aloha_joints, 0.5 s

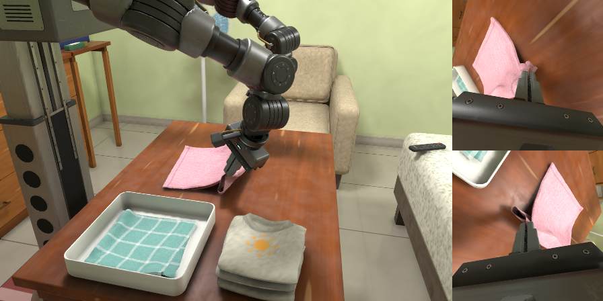R joints 76 11 -117 48 -66 39 77, 526 -161 90, -41 31 -85, -68 52 52, 2. L joints 76 11 -120 48 -63 41 78, 527 159 89, -42 -31 -85, 68 52 -52, 3. Torso joints 834. Camera 677 -901 510, -19 88 -44, 98 21 0
[1.334, 0.185, -2.090, 0.831, -1.106, 0.718, 1.358, 0.03, 1.325, 0.196, -2.045, 0.830, -1.143, 0.685, 1.335, 0.02, 0.834]

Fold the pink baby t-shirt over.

[1.328, 0.182, -2.092, 0.811, -1.106, 0.738, 1.361, 0.01, 1.318, 0.194, -2.045, 0.813, -1.140, 0.700, 1.337, 0.00, 0.834]
